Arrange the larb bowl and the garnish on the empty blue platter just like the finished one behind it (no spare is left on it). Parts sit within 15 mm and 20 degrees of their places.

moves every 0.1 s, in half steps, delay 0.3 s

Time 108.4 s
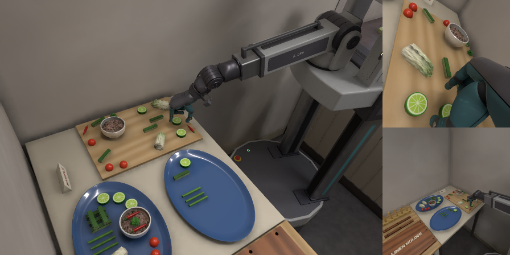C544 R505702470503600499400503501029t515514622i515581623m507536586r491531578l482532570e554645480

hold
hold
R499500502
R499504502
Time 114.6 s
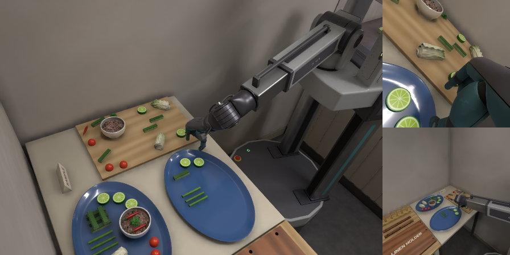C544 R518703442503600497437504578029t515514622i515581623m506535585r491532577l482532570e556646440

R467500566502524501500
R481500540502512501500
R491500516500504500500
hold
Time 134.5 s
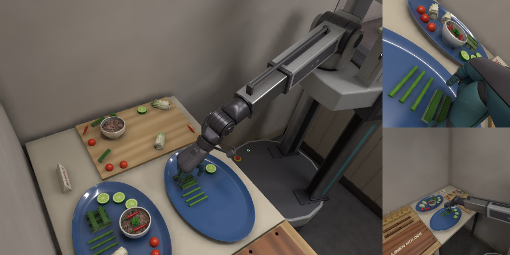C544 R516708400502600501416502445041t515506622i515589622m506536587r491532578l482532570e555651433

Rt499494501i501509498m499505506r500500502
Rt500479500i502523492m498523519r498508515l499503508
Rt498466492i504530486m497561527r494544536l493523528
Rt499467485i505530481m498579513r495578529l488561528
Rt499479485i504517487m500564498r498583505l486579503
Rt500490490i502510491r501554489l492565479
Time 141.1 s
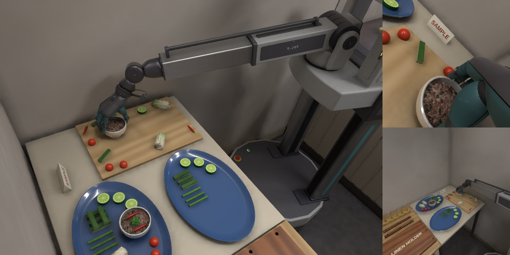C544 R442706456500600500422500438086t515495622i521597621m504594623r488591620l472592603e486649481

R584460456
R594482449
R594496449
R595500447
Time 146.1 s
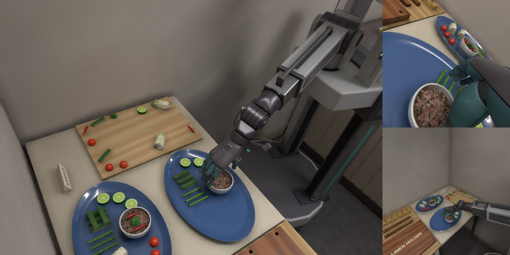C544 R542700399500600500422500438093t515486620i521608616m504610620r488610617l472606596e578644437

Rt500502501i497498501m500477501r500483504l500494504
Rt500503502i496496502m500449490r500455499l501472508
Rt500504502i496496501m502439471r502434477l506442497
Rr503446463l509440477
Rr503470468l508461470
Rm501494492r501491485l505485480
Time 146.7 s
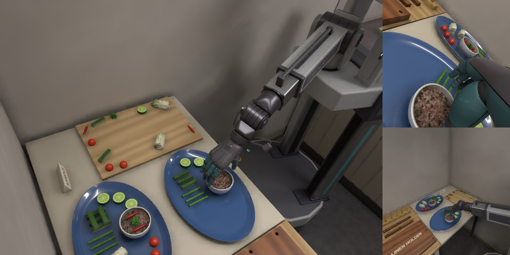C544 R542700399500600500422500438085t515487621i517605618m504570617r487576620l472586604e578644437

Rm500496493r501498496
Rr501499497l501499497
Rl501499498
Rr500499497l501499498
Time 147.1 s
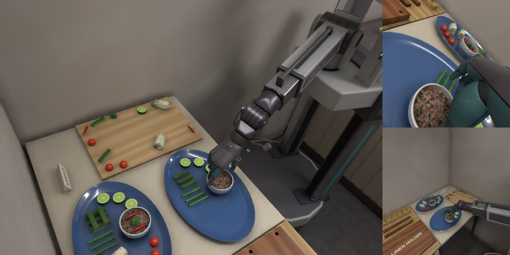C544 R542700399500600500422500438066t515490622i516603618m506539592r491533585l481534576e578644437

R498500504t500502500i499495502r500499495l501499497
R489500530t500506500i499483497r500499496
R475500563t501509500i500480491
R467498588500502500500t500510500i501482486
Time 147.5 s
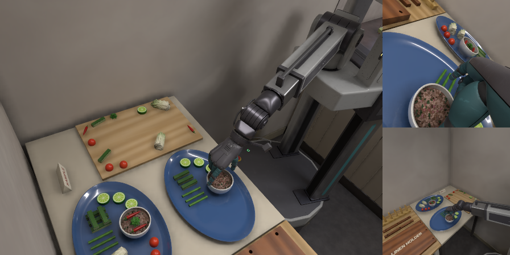C544 R542700399500600500422500438064t515491622i515602618m506537587r491532581l482533573e578644437

R464498600t500509499i502488489
R463500606502502501500t500510493i502490495
R462500603502504501500t500511487i501490498
R461500605t501511487i501494500
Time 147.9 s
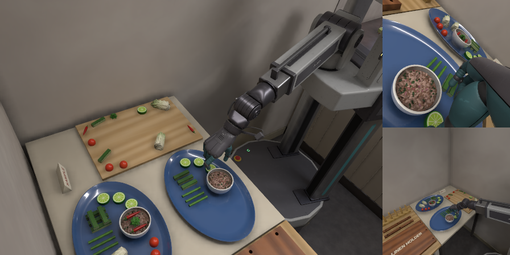C544 R537700416500600500421500438040t515502622i516578607m506537587r491532579l482533571e575644452

R461500605500504500500t501510490i501495499
R461500605t501510494i500495500
R461502605502504501500t501510497i500496500
R462508603t501510498i500498500
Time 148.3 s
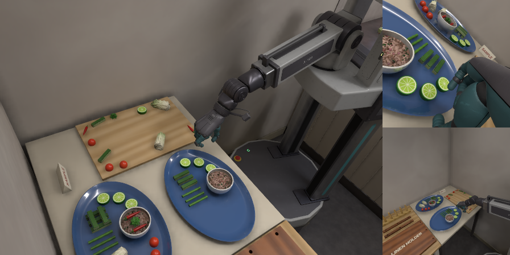C544 R530700436500600500420500440023t516515609i517570605m506536587r491532579l482533571e571643466

R464516600503502499500t500501500i500497499m500500499r500499499l500500499
R471536583501502498500i500499500m501500500r500500499l501500500
R478554560500502500500t501500500l501500500
R487544531502502501500t501504499i500501500l500500501
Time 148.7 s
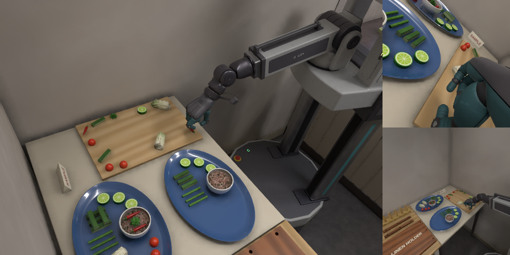C544 R521702461500600500419500442009t517527604i518565605m506536587r491531579l482533571e564645488

Rt500505500m499500500
Rt500503499i501496498m499499499r500499498l500500499
Rt500500499i500500499m499500500r500500499l501500500
Rt500501500i500501500
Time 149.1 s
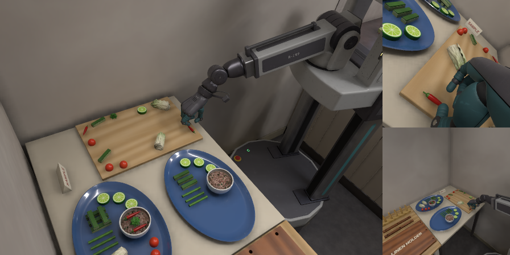C544 R518710469500600500418500443007t518528604i518565605m507536587r492532578l482532571e562651494

hold
R499508502
R499524502
R498534499500502500500
R498534499
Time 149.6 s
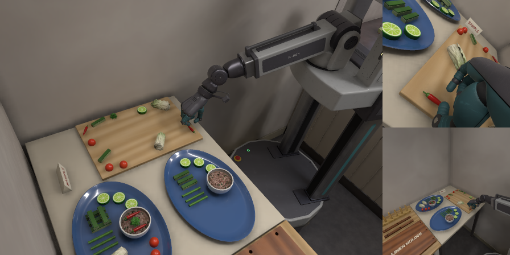C544 R518710469500600500418500443005t517530604i518565604m506536587r492532578l482532570e562651494

R498528499
hold
R499504502
hold
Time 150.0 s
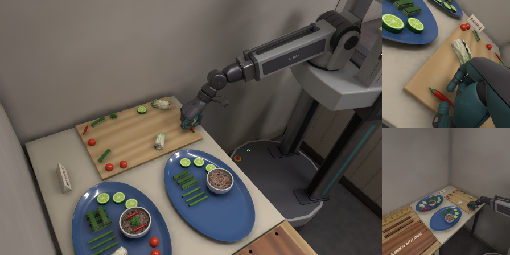C544 R518716469500600500418500443005t517530604i518565605m506536587r492532578l482532570e562657493

hold
Rt500503500i500498500
R497502501498500499500t500505500i500496500
Ri500496500
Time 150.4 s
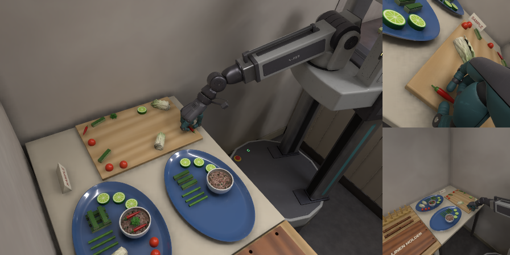C544 R518717469500600500418500443005t517530604i518565604m506536587r492532578l482532570e562657493

Ri500496500
R500500500i500496500
Rt500502500i501496499
Rt500502500i501495499
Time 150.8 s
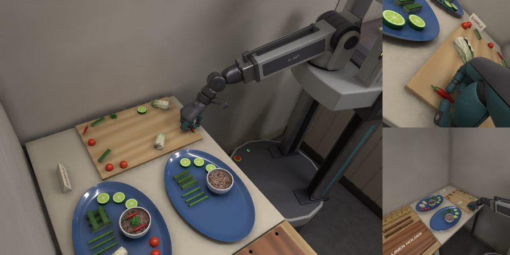C544 R518717469500600499418500443000t517535604i518561604m506536587r492532578l482532570e561658494

Rt500501500i500498499
Rt500501498m501500499r500499499
Rt501503497i501497498m501498496r500499496l501499497
Rl501499496
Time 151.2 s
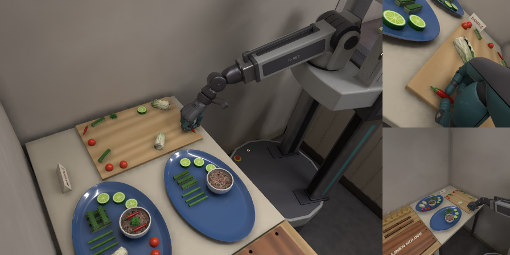C544 R519717469500600499418500443000t517536605i519557604m506536587r492532578l482532570e562657494

Rt501504498i501496498m500498496r500499496l502499496
Rm500498496r500499496l502499496
Rt500503499m500498496r500499496l501500496
Rm500499496r500499496l501500497
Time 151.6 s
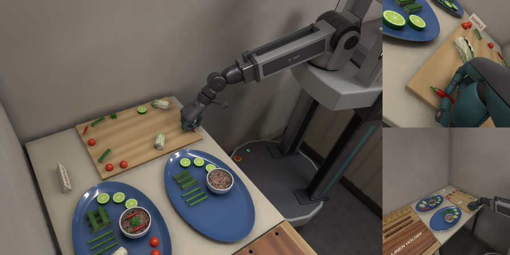C544 R518717469500600499418500443000t518537603i520557603m507534583r492531575l483531566e562657494

Rt500503499m500499496r500499496l501500497
R498496499503502499500m500499496r500499496l501500497
R499472497503508499500
R503448488502516496500t500504498i500496498m500500497r500500496
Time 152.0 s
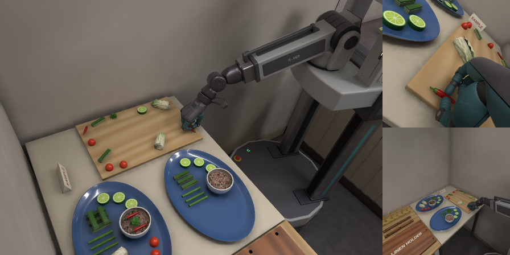C544 R519717469500600499418500443000t518538603i520556603m507533578r492529570l483530562e562657494

R514440462502530494500
R523448436504542491500
R528468419504548491500
R530486410503554488500
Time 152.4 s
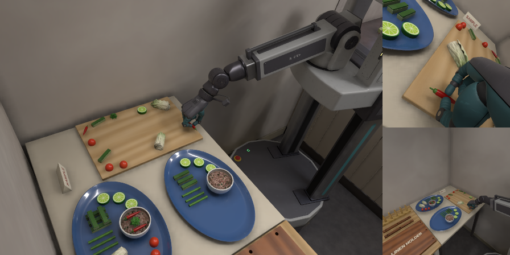C544 R520708465503600501411503455000t517538604i519556603m507532574r492529567l484531559e564649488

R532496409501558487500
R532498411499560487500
R531500413497562486500
R531500413497562486500
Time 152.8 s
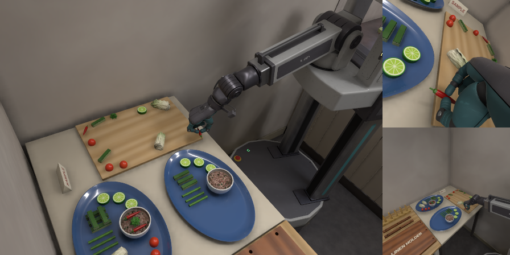C544 R527704446511599501401511492000t517538604i519556603m507532573r492529567l484531559e569644465

R531500413495560487500
R533502414495560487500
R533502412493558486500
R533500412492556488500
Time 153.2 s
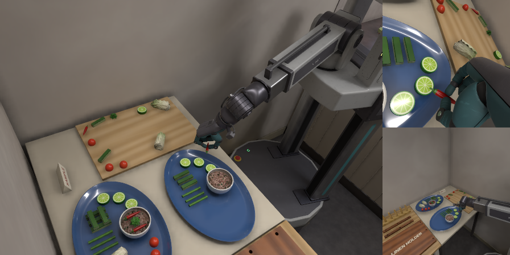C544 R535703427519598492409520536000t517538604i519556603m507532573r492529567l484531559e570643441

R534504410491552490500
R533510414491548492500
R525522432492536494500
R517530455493524495500i500497499m500501499r499500498
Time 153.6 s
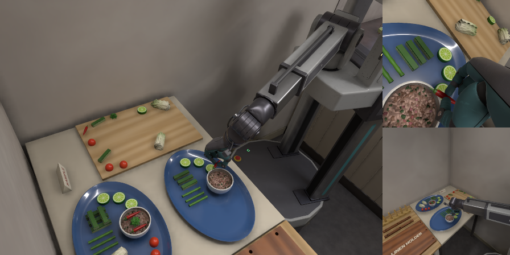C544 R543704407520596479433529569000t517538604i519556603m507532573r492529567l484531559e570643419

R509524478495512496500
R501508494
R497500501
hold
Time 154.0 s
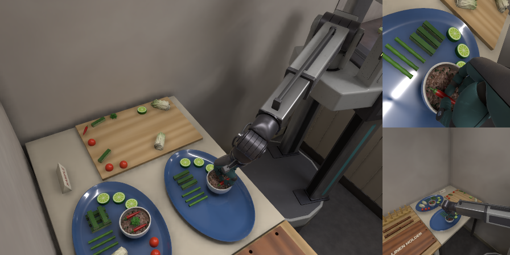C544 R547709395518594472449534579000t517538604i519556603m507533573r492529567l483531559e570647409

Rt501503498i501498499
R497502503t500501500i500499500r500500499l500500501
R498506506t500499500i500501500r501500500l501500500
R498506506r499500500l501500500
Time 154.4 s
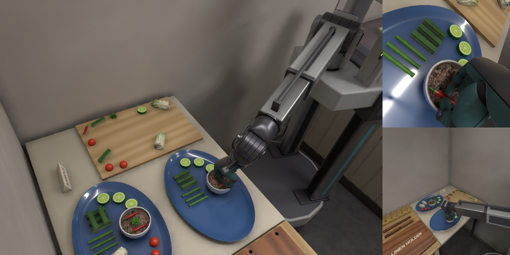C544 R547709395518594471449534579000t517538604i519556603m507533572r492529567l483531559e570647409

Rt500499500i500501500r499500500l501500500
Rt500499500i500501500l500500501
Rt500496500i499503501l500500501
Rt500495501i499504501m500500501
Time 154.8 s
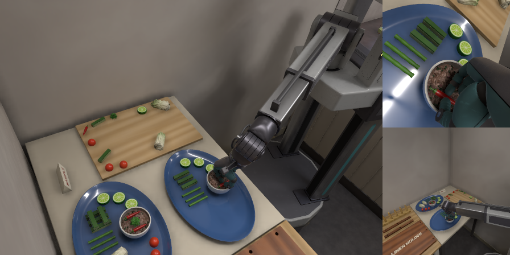C544 R547710396518594471449534579000t517537604i519557604m507533573r492529567l483530558e570648410

R497494501t500498500i499504501m500500506r500501503l500501504
R497476501m500501505r500502505l500500505
R499456502i500501500m500500507r500502505l500500504
R499448502m500500506r500502504l500500505
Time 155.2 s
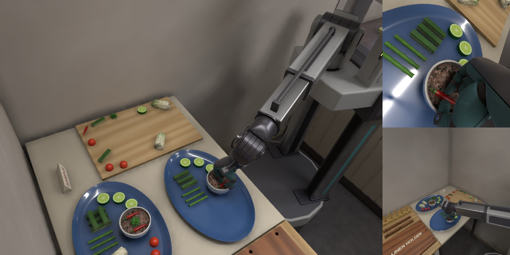C544 R547709396518594471449534579000t517532605i518561605m507533574r492529568l483531560e570647410

R499450502m500501506r500501503l500500505
R497470501r500501503
R497490501m499501502r500500502l500501502
Rm499501502l500501502
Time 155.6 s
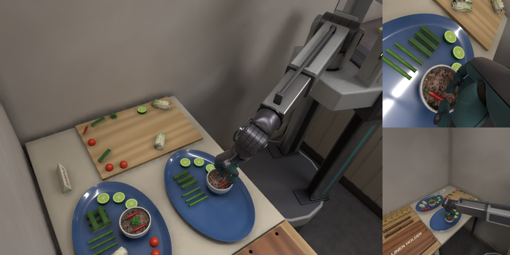C544 R547701396518594471449534579000t518533604i518562605m507533582r492531574l482530565e570641410

Rm500501502r500500501
Rm500502502r500500501l500501502 B501500500
B509500500
Rl500501502 B522499500
B536498500
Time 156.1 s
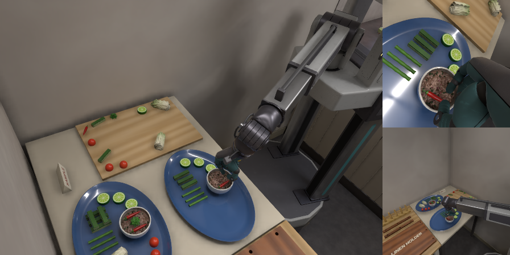C544 R547698396518594471449534579001t518533604i518562605m506535586r492532577l482531569e570638410

B546497500
B549497500
B546497500
R504496502 B537498501
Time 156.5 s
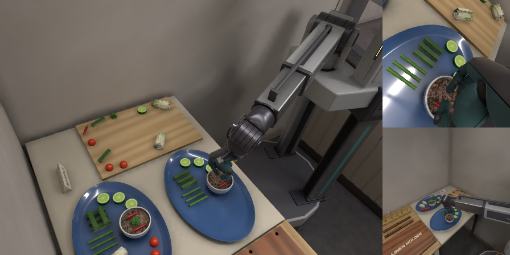C544 R535698394518594471449534579001t518533604i518562605m506536586r492532578l482532570e556638407

B522499501
hold
hold
hold
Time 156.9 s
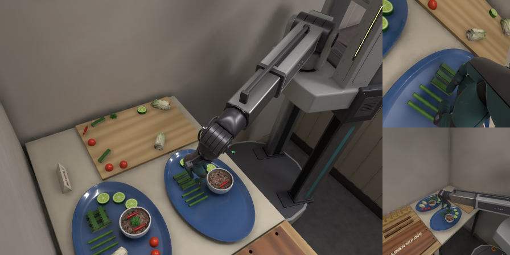C544 R517699390519594471449534579001t518533604i518562605m506536586r492532578l482532571e541637404

hold
hold
R467500521502494501500t500497500i500502500
R434500541504488502500i499503500
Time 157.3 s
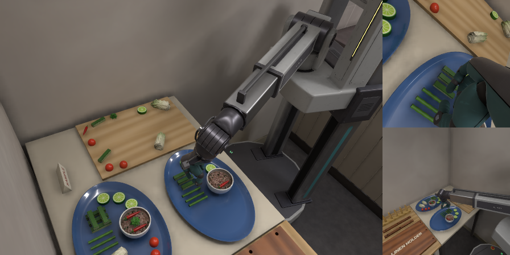C544 R518698390518594471449534579001t518533604i518562605m506536586r492532578l482532571e541637404

R416500553506484501500
R409498559508480501500
R405498559507478503500
R405500559509476504500
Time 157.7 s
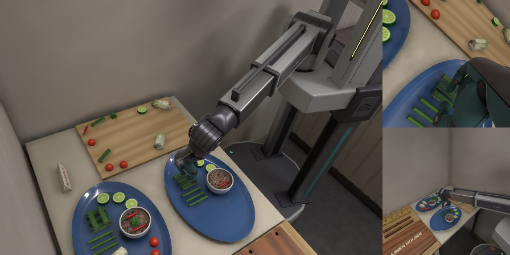C544 R509698395520595474444532576005t518531604i518565605m506536587r492532578l482532571e532638409

R408500558508476506500
R405500559510474507500
R405500559510472507500
R407500560509472508500
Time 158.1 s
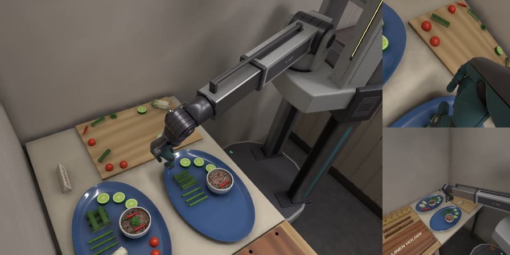C544 R489698408522596484432527568005t518530604i518565605m506536587r492532578l482532571e516638418

R407498560509472508500
R408498558509472508500
R405500559509470510500
R407500560507470509500
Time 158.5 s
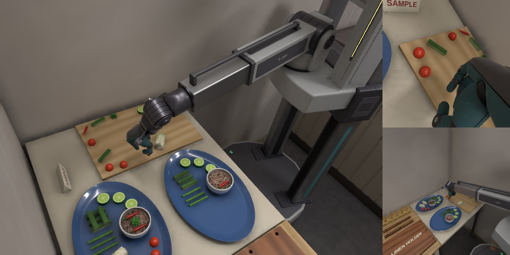C544 R469698422520598495418520554005t518530604i518565605m506536587r492532578l482532571e502639428

R409500561507472509500
R409500559507474509500
R408500558507474509500
R407500560505474509500
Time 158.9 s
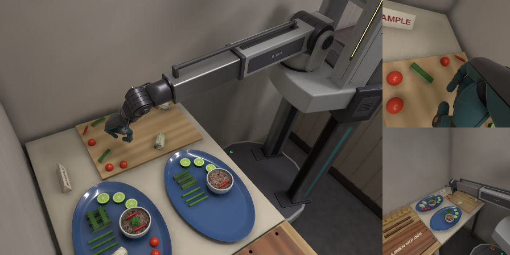C544 R451698433516599504408513538005t518530604i518565605m506536587r492532578l482532571e492641436

R409502561504476511500
R409506559504480511500
R421522551503484508500
R440534539501486507500
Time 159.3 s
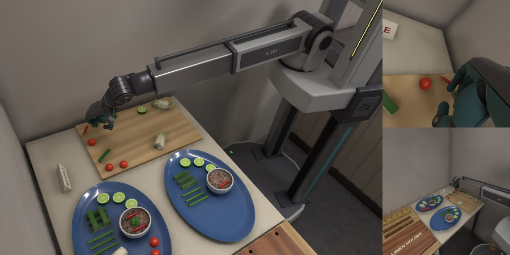C544 R431698446509599511402507519005t518530604i518565605m506536587r492532578l482532571e477642449

R467526521
R488510508
hold
R502500501500500500500
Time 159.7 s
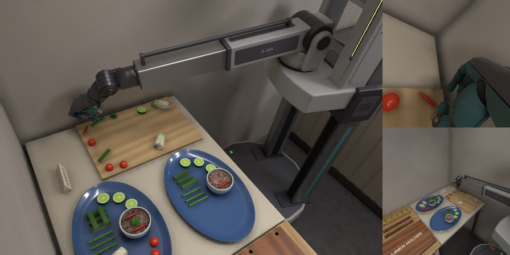C544 R414703457502599514400501506005t518530604i518565605m506536587r492532578l482532571e465647459

R500504500
R501528498
R503554499
R502564501
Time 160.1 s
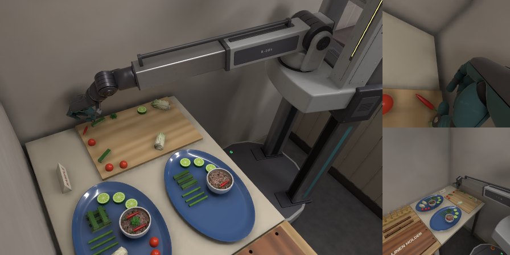C544 R413704458501599514400500506006t518530604i518565605m506536587r492532578l482532571e464649461

R502554501
R502532501
hold
hold
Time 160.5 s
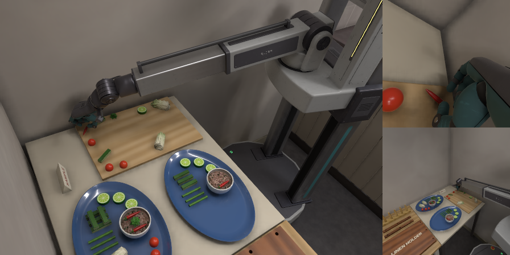C544 R413715458501599514400500506006t518530604i518565605m506536587r492532578l482532571e464659460

Rt500502500i500499500
Rt500505500i501496500
hold
Ri501496500
Rt500502500i500495499
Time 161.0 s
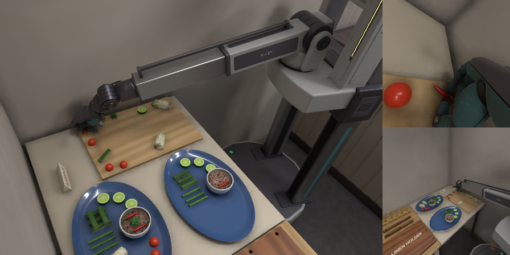C544 R414717458501599514400500506003t518532604i518564605m506536587r492532578l482532571e464660460

hold
Rt500502500i500495499
Rt500501500i500499500
Rt500501498i500498499m500500499r500499499l501500499
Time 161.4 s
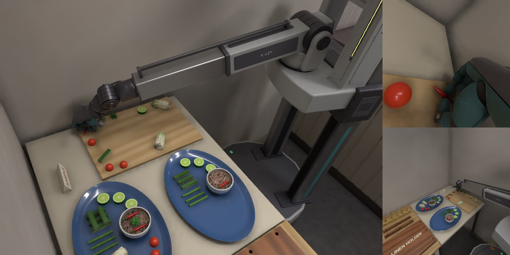C544 R414717458501599514400500506000t518536604i519559604m506536587r492532578l482532571e464660460

Rt501502497i501497498m500498496r500499496l501499496
Rm500498496l502499496
Rt500504499i501496498m500498496r500499496l502499496
Rm500498496r500499496l502500496
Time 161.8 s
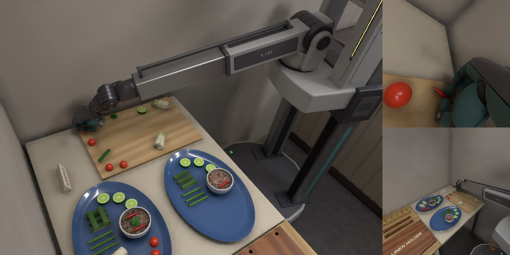C544 R414717458501599514400500506000t518536603i519557603m506536585r492531577l482532569e464660460

Rm500499496r500499496l501499496
Rt500504498m500499496r500499496l501500497
Ri500496498m500499496r500499496l500500497
Rm500499496r500499496
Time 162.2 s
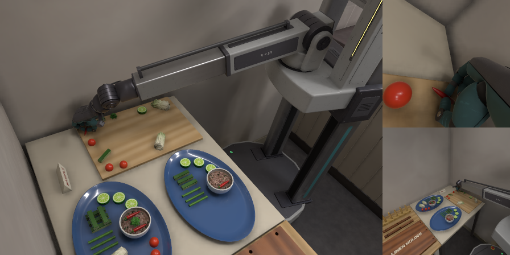C544 R414717458501599514400500506000t518537604i520556603m506533580r492530572l484531563e464660460

Rm500499496r500499496l500500498
hold
hold
R502502501m500501499r500500498
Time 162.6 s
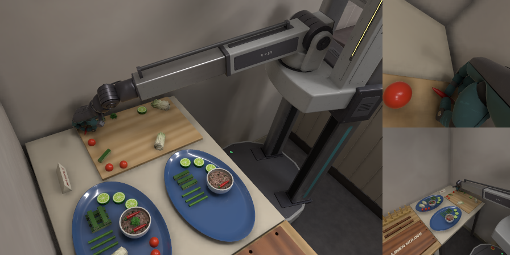C544 R414717458501599514400500506000t518538604i519556603m507532574r492529568l483530559e464660460

hold
hold
hold
R502470501500494500500
R507436499501486498500
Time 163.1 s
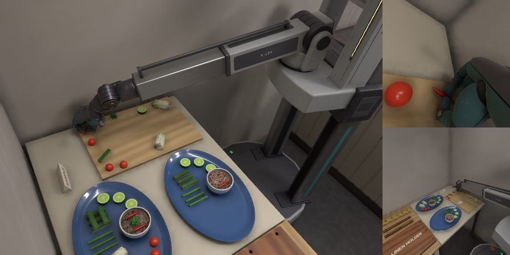C544 R414717458501599514400500506000t518538604i519556603m507533573r492529567l483530559e465660460

R525418491500478496500
R547420481501470494500
R572440470501464494500
R587468464501460494500
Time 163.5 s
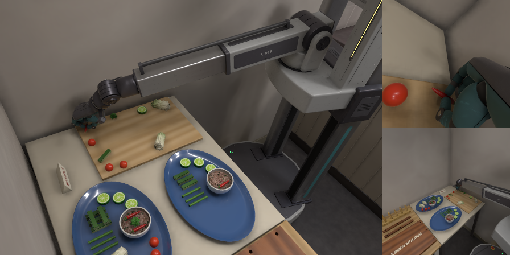C544 R415709458501599514400501499000t518538604i519556603m507533573r492529567l483530559e467650462

R595488460501458494500
R595498460503456493500
R595502460504454491500
R598502459504452491500
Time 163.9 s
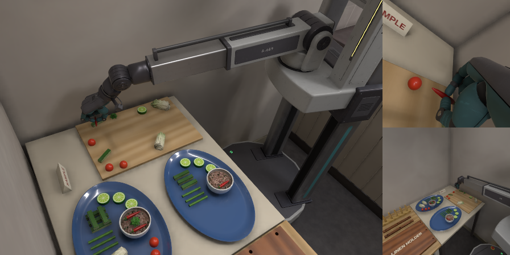C544 R432698450501599515404505471000t518538604i519556603m507533573r492529567l483530559e482642462

R598502459503450493500
R599502458503448493500
R598502459506448492500
R598502459506448492500
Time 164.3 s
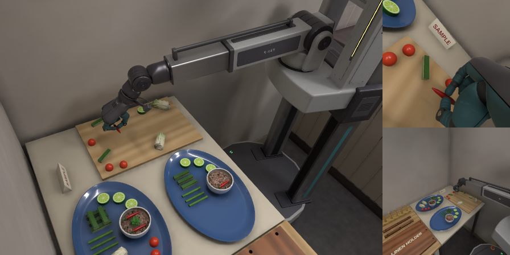C544 R453698442500598519420511441000t518538604i519556603m507533573r492529567l483530559e498640460

R598502459508448492500
R598502459507448494500
R598502459507448494500
R600502460509448495500
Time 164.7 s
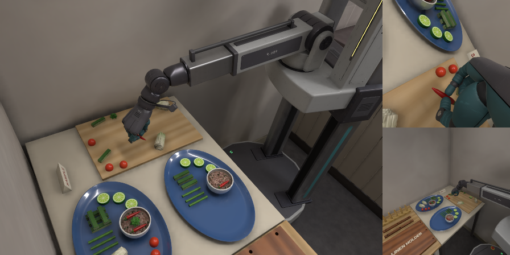C544 R474697432496597522449517416000t518538604i519556603m507533573r492529567l483530559e511639456

R600502460508448497500
R598502459508450497500
R598502459508454497500
R600502460507456499500
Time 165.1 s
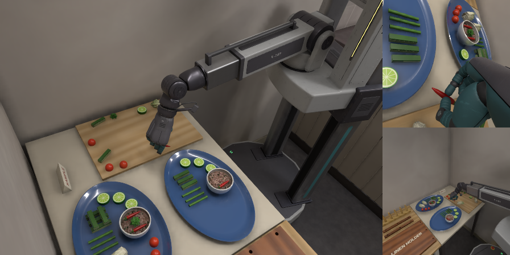C544 R495697423488596526485524404000t518538604i519556603m507533573r492529567l483530559e525638450

R600504460506456501500
R597506461504458500500
R595516460505462498500
R589528464504466500500
